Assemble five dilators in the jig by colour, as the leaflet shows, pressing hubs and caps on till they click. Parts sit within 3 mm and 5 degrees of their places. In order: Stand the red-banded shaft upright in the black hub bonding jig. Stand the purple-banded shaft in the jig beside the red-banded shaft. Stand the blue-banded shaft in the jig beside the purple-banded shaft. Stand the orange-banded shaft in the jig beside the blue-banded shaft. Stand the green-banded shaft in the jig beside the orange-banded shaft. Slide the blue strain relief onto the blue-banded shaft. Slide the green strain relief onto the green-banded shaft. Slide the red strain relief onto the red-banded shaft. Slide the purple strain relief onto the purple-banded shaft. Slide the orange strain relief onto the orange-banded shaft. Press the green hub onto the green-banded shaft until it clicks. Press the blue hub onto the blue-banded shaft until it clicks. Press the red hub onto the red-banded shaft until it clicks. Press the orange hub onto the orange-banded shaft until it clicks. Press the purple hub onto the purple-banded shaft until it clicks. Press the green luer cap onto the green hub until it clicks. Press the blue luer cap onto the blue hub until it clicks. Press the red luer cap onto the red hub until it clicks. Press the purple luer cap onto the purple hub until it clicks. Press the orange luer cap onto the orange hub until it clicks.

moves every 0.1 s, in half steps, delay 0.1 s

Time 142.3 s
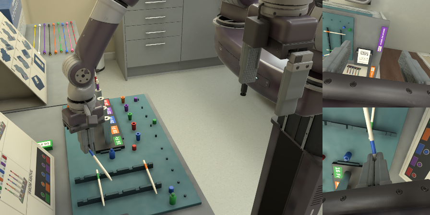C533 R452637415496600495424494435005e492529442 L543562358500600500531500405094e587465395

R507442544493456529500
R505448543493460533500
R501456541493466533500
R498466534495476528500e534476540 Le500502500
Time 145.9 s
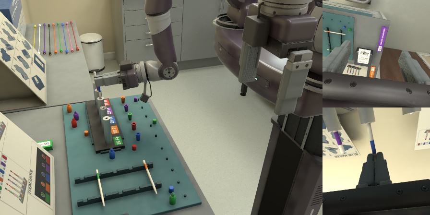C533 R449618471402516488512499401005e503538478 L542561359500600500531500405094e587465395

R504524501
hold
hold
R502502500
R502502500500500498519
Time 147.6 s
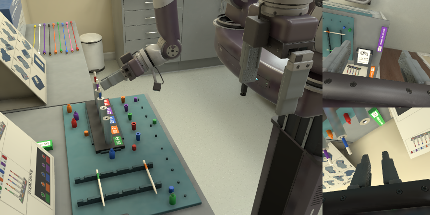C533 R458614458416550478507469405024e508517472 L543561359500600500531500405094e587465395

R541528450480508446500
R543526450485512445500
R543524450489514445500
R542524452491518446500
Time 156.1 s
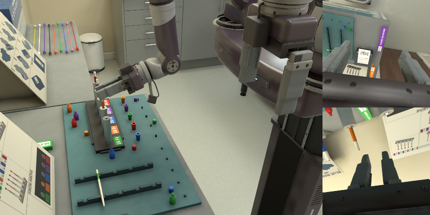C533 R455616449411535470526484405024e507526467 L543561359500600500531500405094e587465395

R505524454484508447500
R507522457487510445500
R507520459491514444500
R508520461495518444500
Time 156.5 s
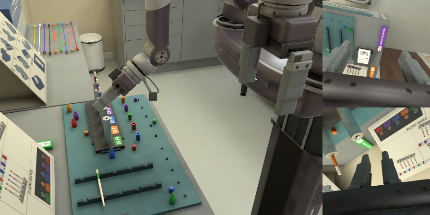C533 R455621438430563468510464407024e508516462 L542561359500600500531500405094e587465395

R510520461497522447500
R510518461498526449500
R508518463502528452500
R508518463504532452500
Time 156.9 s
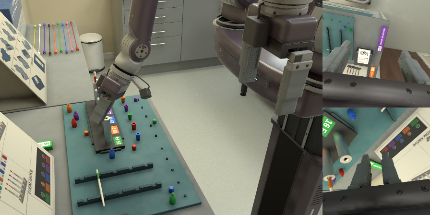C533 R457626429454586475479463410024e506512456 L543561359500600500531500405094e587465395

R510520463507534455500
R510522463509538459500
R507526467510542463500
R505528470509544467500
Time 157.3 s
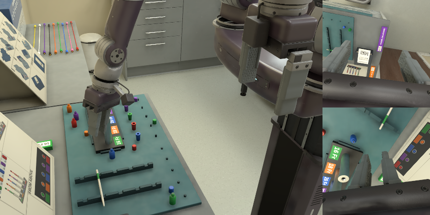C533 R458631420481597488446479418024e502516449 L542561358500600500531500405094e587465395

R504532474506548473500
R504536476502550478500
R502540478491550482500
R499540482482546489500
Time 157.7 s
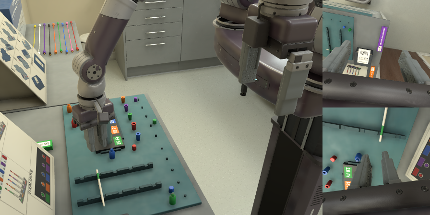C533 R459638414500600497418498443024e497529443 L542561358500600500531500405094e587465395

R496542487481538493500
R497544493487526494500
R498528500492512497500
hold
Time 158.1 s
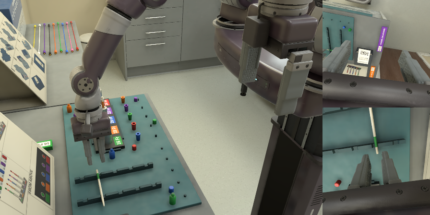C533 R458648410506599485405501468024e494539444 L543561359500600500531500405094e587465395

R500498500
hold
R502502502
R502514502
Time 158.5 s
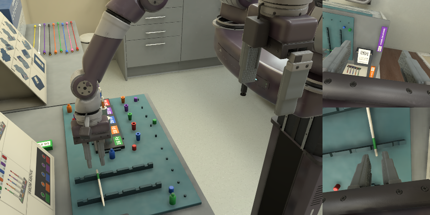C533 R458649410506598484405500469024e493540445 L543561358500600500531500405094e587465395

R502528502500502500500
R502534502
R500530502
R502516500
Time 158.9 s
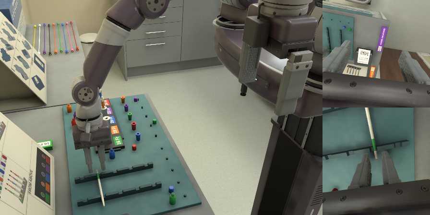C533 R458654410506598484405501470024e493545444 L542561358500600500531500405094e587465395

hold
R502498502
hold
hold
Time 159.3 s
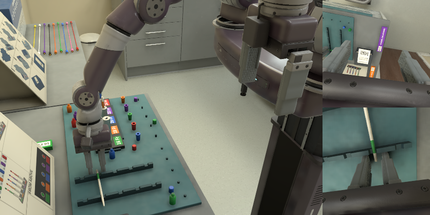C533 R458657410506598484405501470024e493547444 L543561358500600500531500405094e587465395

hold
R502498500500500500476
hold
hold
hold
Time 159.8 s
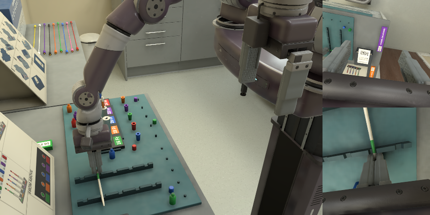C533 R458657410506598484405501470004e493547444 L542561358500600500531500405094e587465395

R501484504500496502500
R503458505503490505500
R505440507509478506500
R506440511515462508500
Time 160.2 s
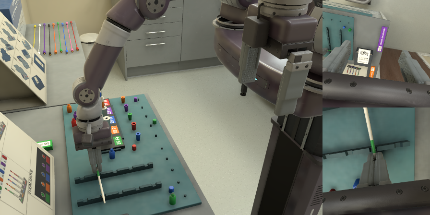C533 R458653411504599484406499467004e493543444 L542561358500600500531500405094e587465395

R506444515516452511500
R503444517514450512500
R503444517508452515500
R503446517499452520500
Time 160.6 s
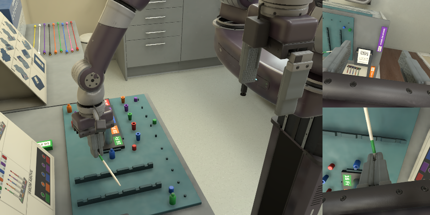C533 R459640413499600495421496439004e497530443 L543561358500600500531500405094e587465395

R503446519492454525500
R501446518491456529500
R501448520491460531500
R501448520490462535500
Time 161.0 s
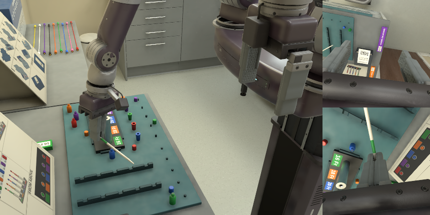C533 R459629416483598488448481416004e502516447 L543561358500600500531500405094e587465395

R501454518492466535500e544468540 Le500498500
R499462518495474532500e561498548 Le498498500
R499466518495478530500e577522559 Le500498498
R501466520497480530500e589536565 Le500498500
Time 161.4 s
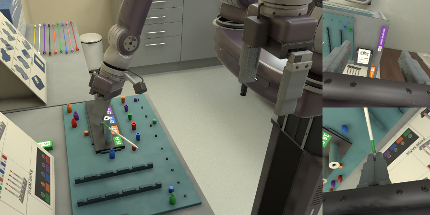C533 R458619420463590476478467408004e512509455 L542561358500600500531500405094e587465395

R502468525499482532500e572524554 Le502504502
R502466525498480536500e545500536
R502460525499480540500e525478522 Le502502502
R501454529501480545500e519474517
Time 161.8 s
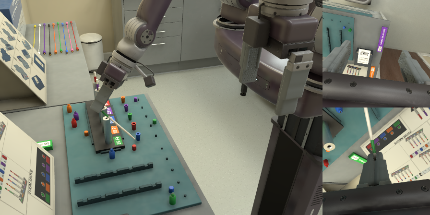C533 R458611424447578467501462408004e527513466 L543561359500600500531500405094e587465395

R501452531504482549500e514480516 Le502504502
R501446531506484552500e508484511
R503448533508488552500e501488508 Le502506502
R504444535508490552500e495494505
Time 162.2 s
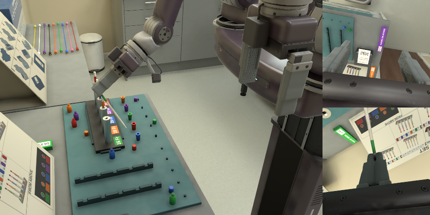C533 R458600430427556460527469409004e531508470 L543562359500600500531500405094e587465395

R505448541512494553500e491498505 Le502504502
R505454545514498551500e482508501
R502496535511500542500e457536489
R501536518505502531500e441568478 Le502500500
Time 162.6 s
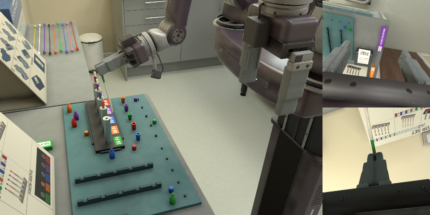C533 R459589439413529459540491409004e529507472 L543561359500600500531500405094e587465395

R501548508501502516500e449566477
R503538505e468544487 Le500500500
R504532503e479530491 Le500498500
R504526503e481526491
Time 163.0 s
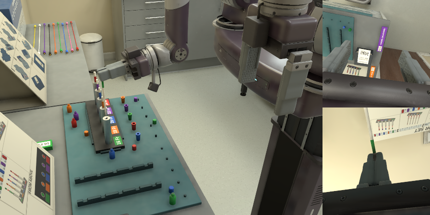C533 R459597441410517460540499408004e519519468 L542561359500600500531500405094e587466395

R504516503
hold
hold
hold
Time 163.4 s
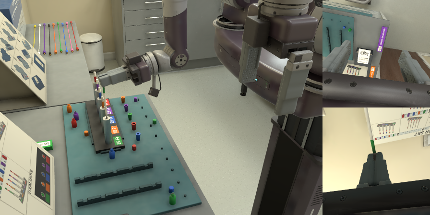C533 R459600441410517460540499408004e517522467 L543561359500600500531500405094e587466395

R502532500e480532489 Le500500498
R502566500e459566481 Le500500498
R500582500e455584478 Le500500500
R500580500e460582483 Le500500498
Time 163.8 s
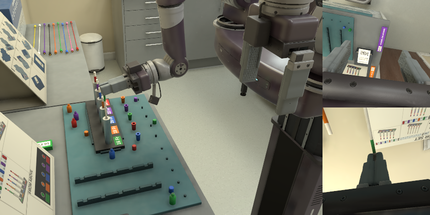C533 R459609441410517460540499408004e513529465 L543561359500600500531500405094e587466395

R502564500e475566490 Le498500500
R504546503
R504522501
R504506501
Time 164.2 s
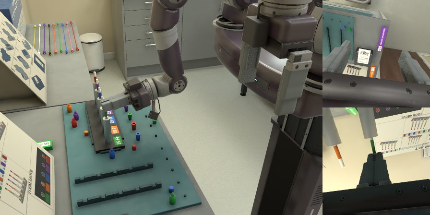C533 R459622441410517460540499408004e507543462 L542561359500600500531500405094e587466395

hold
hold
R502502502500500500526
hold
R502500500
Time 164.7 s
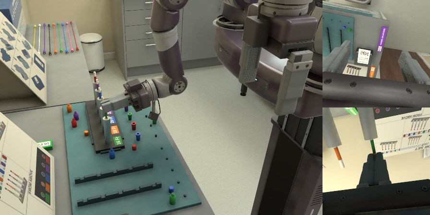C533 R459622441410516460540499408016e507544462 L543561359500600500531500405094e587466395

hold
R502494500501500496500
R502476502504500488500
R504458503510500477500
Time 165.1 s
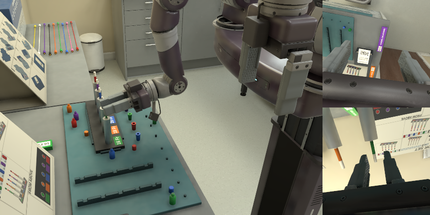C533 R459622441410517460540499408030e507543462 L542561359500600500531500405094e587466395

R512462502514500464500
R522480504518500454500
R525506506518500452500
R525526506518500450500
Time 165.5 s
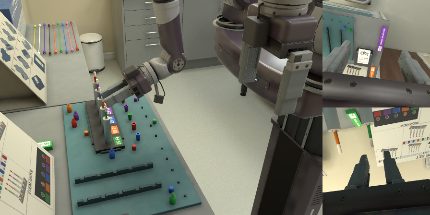C533 R461616442417542463540498408030e509522463 L543561359500600500531500405094e587466395

R525536508520500451500
R525538508521500449500
R525536508520500451500
R527534508522502451500
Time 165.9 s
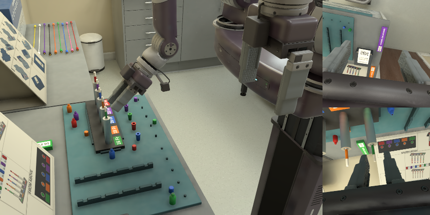C533 R467623443438573472539497408030e510511463 L543561359500600500531500405094e587466395

R529532511522502451500
R529530511520502451500
R529532511520502451500
R530536513522504453500e478528488 Le500500498
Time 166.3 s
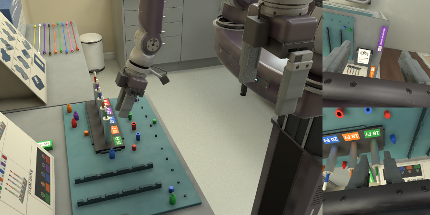C533 R472630445469594485537498407030e507509461 L543561359500600500531500405094e587466395

R536548514519504460500e478542486
R542558515513506470500e476554486 Le502500500
R540562517507506483500
R532558515503506494500
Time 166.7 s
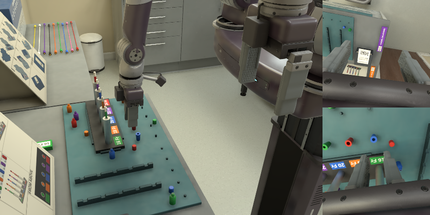C533 R480641448498600499533500406030e501517458 L542561358500600500531500405094e587466395

R519534509500504500500
R508510503
hold
hold
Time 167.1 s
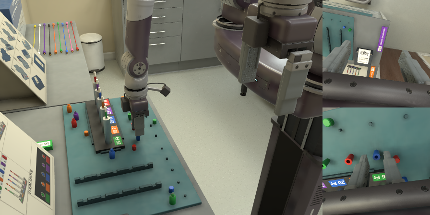C533 R484649450501600500530500405030e499524457 L542561359500600500531500405094e587466395

R502510500
R502524500
R502528500
R500524502
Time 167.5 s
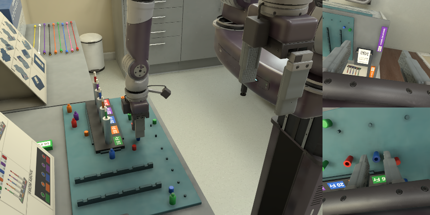C533 R484652450500600500530500405030e499526457 L543561359500600500531500405094e587466395

R502514502
hold
hold
hold
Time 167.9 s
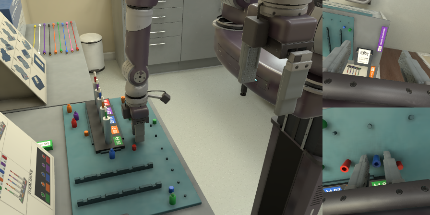C533 R484655450501600500530500405030e498530456 L542561359500600500531500405094e587466395

R502498500500500500470
hold
hold
hold
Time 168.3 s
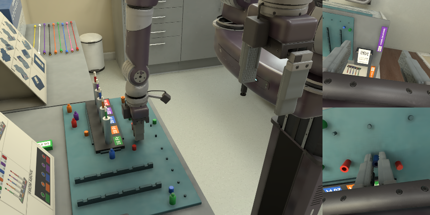C533 R484655450501600500530500405014e498530456 L542561359500600500531500405094e587466395

R500482502
R499450504
R488424510500502500500
R472414522500504500500
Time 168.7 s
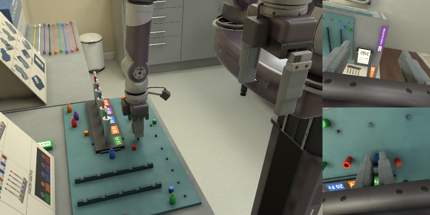C533 R484650450500600500530500405014e499525457 L542562358500600500531500405094e587466395

R454416533500504500500
R440422543500504498500
R433428548502504498500
R429430547502504500500
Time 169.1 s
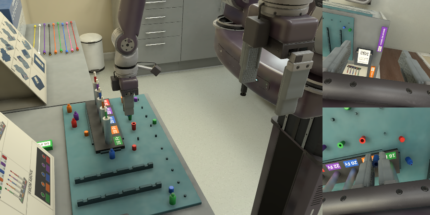C533 R475633456500600499528499404014e500511465 L543561359500600500531500405094e587466395

R431432548502504500500
R431430548502504500500
R438444543502504500500
R452472535500504500500
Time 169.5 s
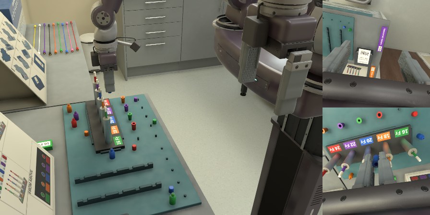C533 R459618466500600500525500403014e500504474 L542561359500600500531500405094e587466395

R472494522500504500500
R488500510
hold
hold
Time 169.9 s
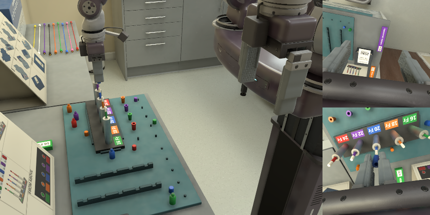C533 R452615471501600500523500403014e497505477 L542561359500600500531500405094e587466395

hold
hold
R502512498
R502524498
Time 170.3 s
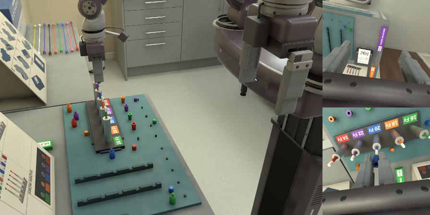C533 R452615471500600500523500403014e498505477 L543561359500600500531500405094e587466395

R500526500
R502522500
hold
R504502501
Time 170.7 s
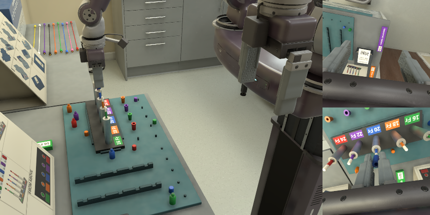C533 R452620471501600500523500403014e495508477 L542561359500600500531500405094e587466395

hold
hold
R502522500
R502542500
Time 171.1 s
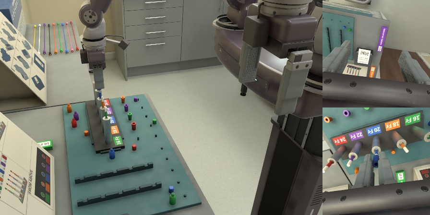C533 R452621471500600500523500403014e495509477 L543561359500600500531500405094e587466395

R502540500
R502526500
R502512500
R502502500
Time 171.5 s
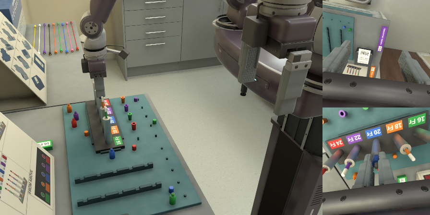C533 R452629471501600500523500403014e492515476 L542561359500600500531500405094e587466395

hold
hold
R502500500500500500516
hold
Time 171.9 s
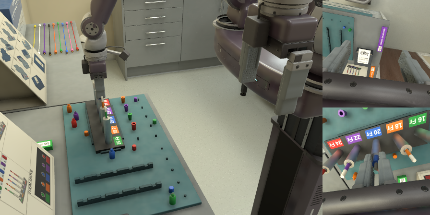C533 R452629471500600500522500403014e492515476 L542561359500600500531500405094e587466395

hold
hold
R506496503
R519492507500502500500
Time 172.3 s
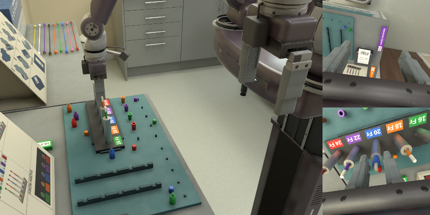C533 R452630471500600500523500403030e492515476 L542561359500600500531500405094e587466395

R535494512500504500500
R554520517500506500500
R569550521500508500500
R575564524500508500500
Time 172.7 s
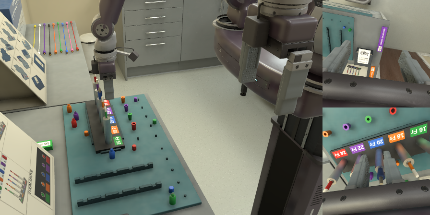C533 R461632474500600500519500402030e494513477 L543561359500600500531500405094e587466395

R573564524500508500500
R554560517500506500500
R533554509
R515532505500502500500
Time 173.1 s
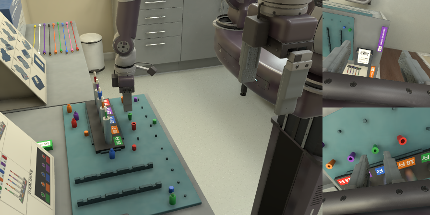C533 R474646478500600500514500401030e494520480 L542561359500600500531500405094e587466395

hold
hold
R502498500
R502500500
R500512500
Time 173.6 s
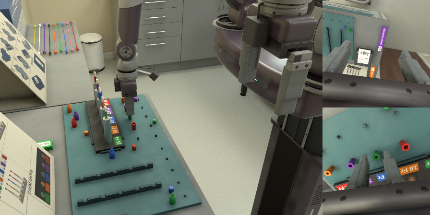C533 R475649478500600500513500401030e493524480 L542561359500600500531500405094e587466395

R500524500
R500526500
R502522500
R502512500
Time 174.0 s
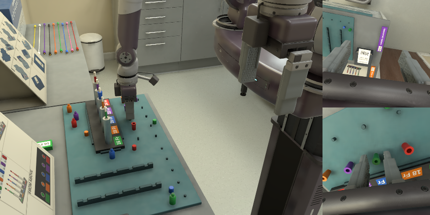C533 R474654478501600500513500401030e492528480 L542561359500600500531500405094e587466395

hold
hold
R504498501500500500470
hold
hold
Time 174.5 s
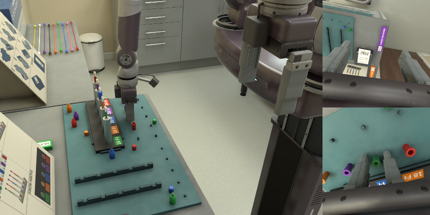C533 R475655478500600500513500401028e491530480 L542561359500600500531500405094e587466395

hold
R500494500
R500466498500498500500
R499436494500496500500
